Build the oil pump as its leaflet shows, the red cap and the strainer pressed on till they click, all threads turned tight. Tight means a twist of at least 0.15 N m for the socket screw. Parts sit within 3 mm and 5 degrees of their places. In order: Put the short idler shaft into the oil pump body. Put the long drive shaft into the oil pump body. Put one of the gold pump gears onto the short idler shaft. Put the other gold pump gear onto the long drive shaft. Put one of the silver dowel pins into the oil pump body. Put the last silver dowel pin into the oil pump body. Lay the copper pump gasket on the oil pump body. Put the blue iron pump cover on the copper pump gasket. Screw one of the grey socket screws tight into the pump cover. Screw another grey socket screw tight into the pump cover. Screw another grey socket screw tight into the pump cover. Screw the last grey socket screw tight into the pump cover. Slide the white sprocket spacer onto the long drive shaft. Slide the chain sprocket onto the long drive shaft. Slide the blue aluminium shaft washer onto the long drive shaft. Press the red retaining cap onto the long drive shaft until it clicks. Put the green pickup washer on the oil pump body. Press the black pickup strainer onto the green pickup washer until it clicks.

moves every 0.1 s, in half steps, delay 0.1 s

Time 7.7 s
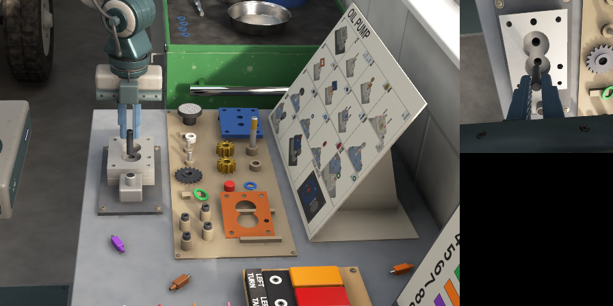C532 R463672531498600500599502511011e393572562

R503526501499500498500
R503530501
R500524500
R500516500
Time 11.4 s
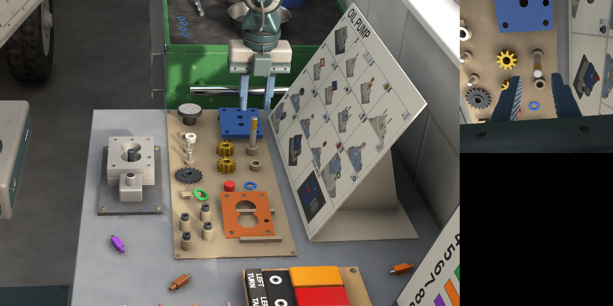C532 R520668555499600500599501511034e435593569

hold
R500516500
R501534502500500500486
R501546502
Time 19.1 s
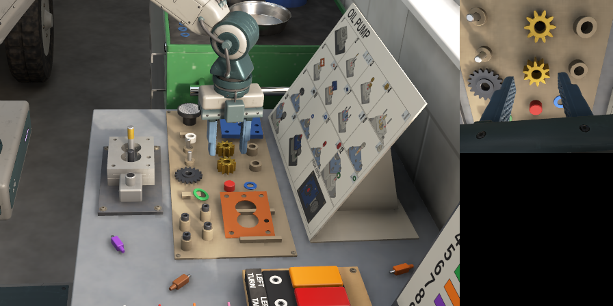C532 R508683540499600500598501520048e431590564

R499514498500498500500
R499530498500498500494
R500532500
R500522500
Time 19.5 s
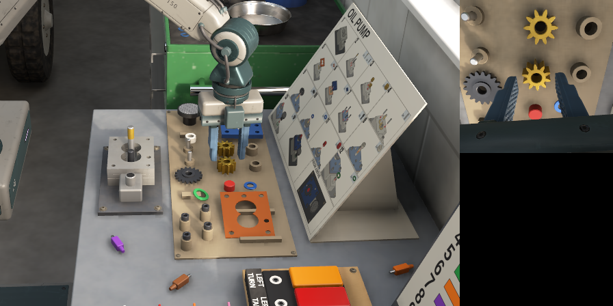C532 R508687539499600500598501521042e432590564

R500512500
hold
hold
R500500500500500500460
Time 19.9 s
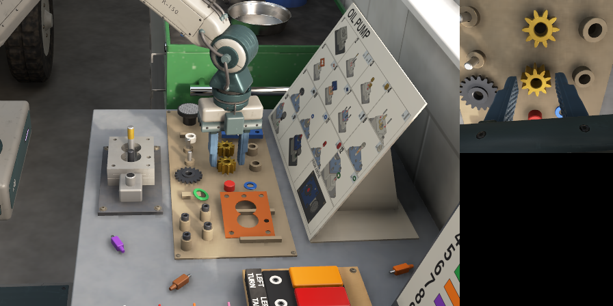C532 R508689540499600500598501521042e433591563

R500500500500500500460
R500500500500500500466
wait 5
R500482500
R500460500
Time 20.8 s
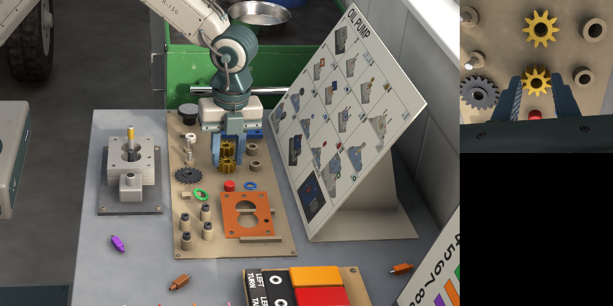C532 R508689540499600500598501521033e433591563

R496436499
R487426498500504500500
R464438494500510500500
R434464487500518500500
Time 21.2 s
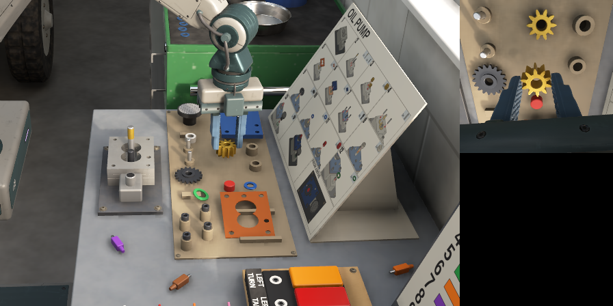C532 R507678539499600500598501520033e428588564

R403486483500526500500
R383494480500532500500
R374498479501534502500
R378498479501532502500
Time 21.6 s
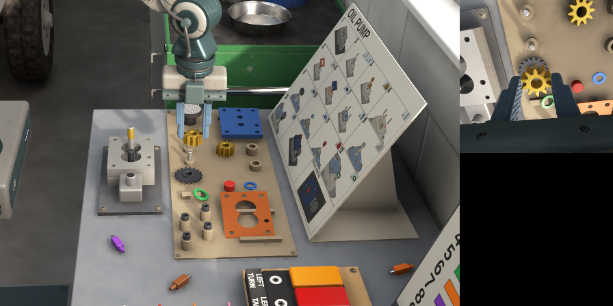C532 R488673536500600500600500502033e412579564

R396500482501528502500
R421500486500522500500
R454502491498512501500
R480504498499504503500
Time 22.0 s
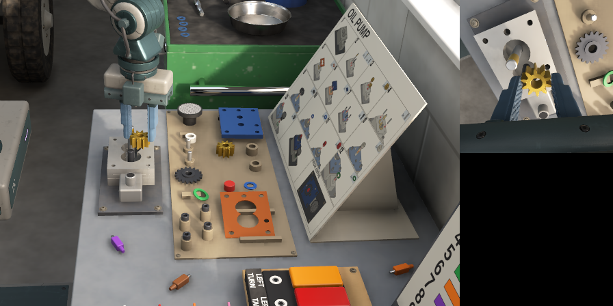C532 R466673532500600500598500482033e395573563

R496504501501502502500
hold
hold
hold
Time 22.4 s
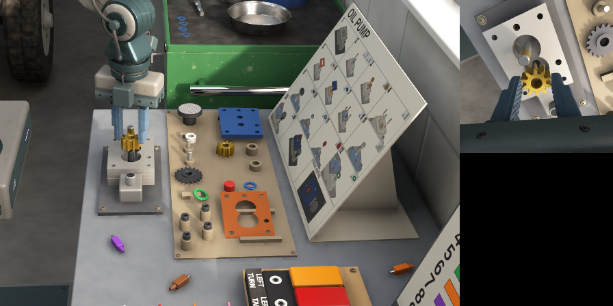C532 R464674532499600500598501479033e393572563

R500506500
R497512499
R498514501
R500512500
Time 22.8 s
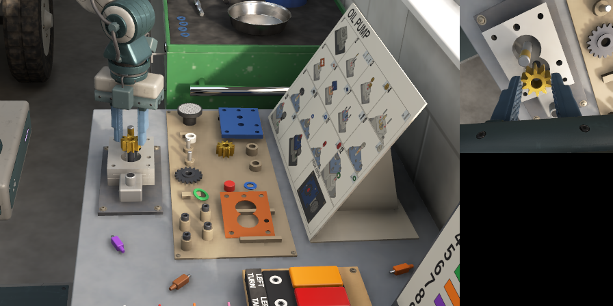C532 R464675532499600500598501479033e394572563

R500512500
R500516500
R500514500
R500512500
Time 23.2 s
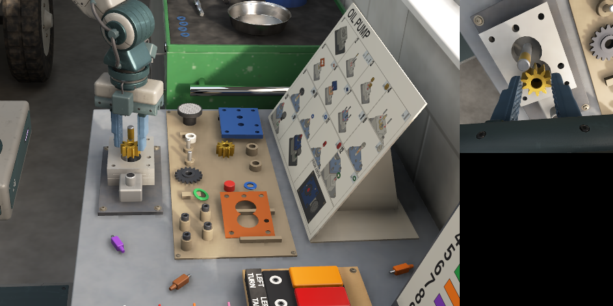C532 R463678532499600500598501479033e396573563

R500512500
R500516500
R502516499
R500514500
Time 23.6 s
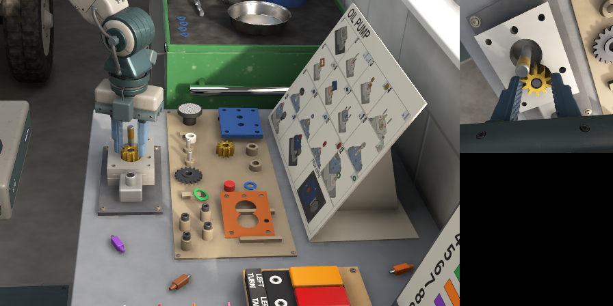C532 R463681532499600500598501479033e397573562

hold
R500502500
hold
hold
R500500500500500500510
